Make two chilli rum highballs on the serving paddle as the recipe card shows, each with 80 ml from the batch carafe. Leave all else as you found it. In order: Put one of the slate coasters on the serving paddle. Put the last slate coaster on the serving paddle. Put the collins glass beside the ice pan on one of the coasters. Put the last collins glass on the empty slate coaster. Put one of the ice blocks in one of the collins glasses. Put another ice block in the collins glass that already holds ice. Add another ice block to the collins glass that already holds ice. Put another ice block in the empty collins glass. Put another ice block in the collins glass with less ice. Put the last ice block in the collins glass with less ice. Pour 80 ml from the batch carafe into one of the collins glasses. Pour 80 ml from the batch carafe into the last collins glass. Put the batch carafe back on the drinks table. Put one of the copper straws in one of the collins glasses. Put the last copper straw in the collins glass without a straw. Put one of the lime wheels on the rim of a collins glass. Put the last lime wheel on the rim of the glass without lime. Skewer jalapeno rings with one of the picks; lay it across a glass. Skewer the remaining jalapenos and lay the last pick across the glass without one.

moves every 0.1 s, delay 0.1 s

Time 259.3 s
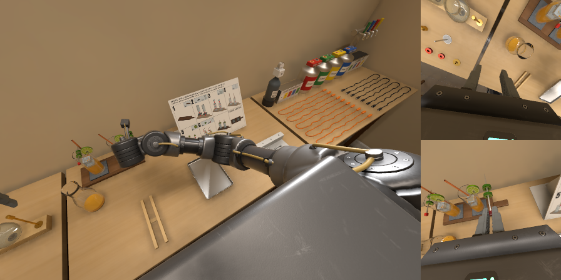C551 R419628345461566565585500552008e514607324 L361613273500600500569500572042e355526216 E470551

R457484502
R464487502
R472490502
R482493501
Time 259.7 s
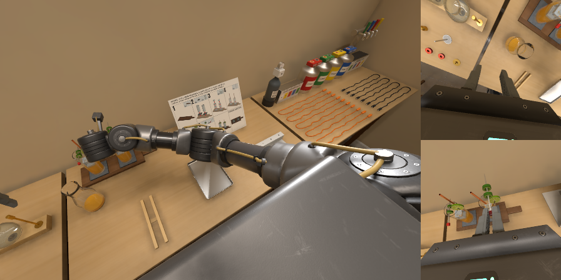C551 R401621346461566565585500552008e497595320 L361613273500600500569500572042e355526216 E470551

R489496501
hold
R499499500
hold
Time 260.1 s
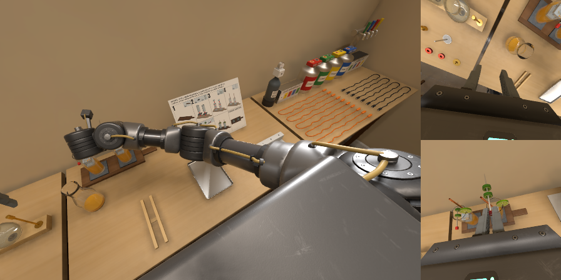C551 R395619346461565565585500552008e492591318 L361613273500600500569500572042e355526216 E470551

hold
hold
R501509501497500498500
R501519502494500496500
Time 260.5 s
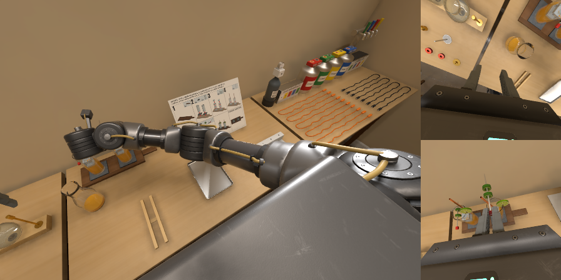C551 R395619346460565565585500552008e492591318 L361613273500600500569500572042e355526216 E470551

R501529501495500497500
R500533501
R501532500
R501527500500500500500
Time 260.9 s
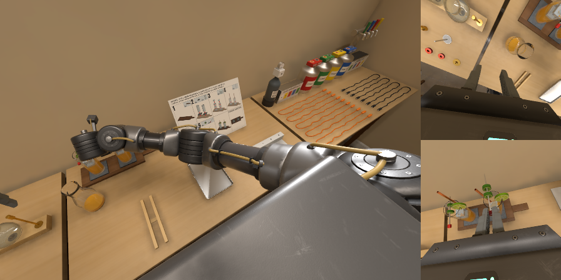C551 R395630346463570561585500552008e492592316 L361613273500600500569500572042e355526216 E470551

R501521500
R500515500
R500511499
R500510499
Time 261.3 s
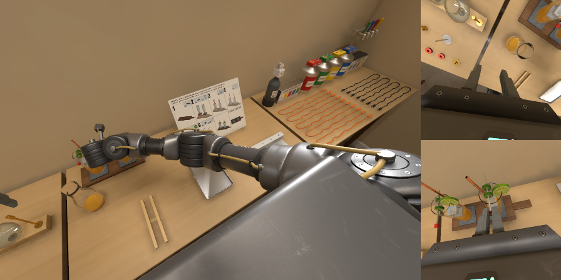C551 R395639346463570561586500552008e492594315 L361613273500600500569500572042e355526216 E470551

R500505500
R501502500500500500516
hold
R500502501499500499500
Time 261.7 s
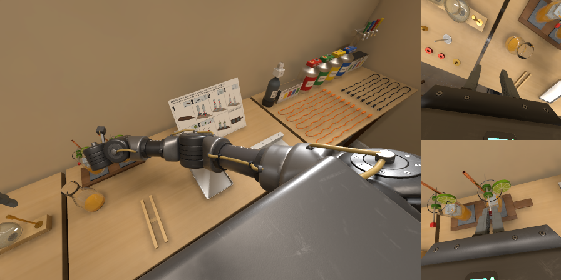C551 R395642346463570561586500552008e492594315 L361613273500600500569500572042e355526216 E470551

R500500501
hold
hold
hold
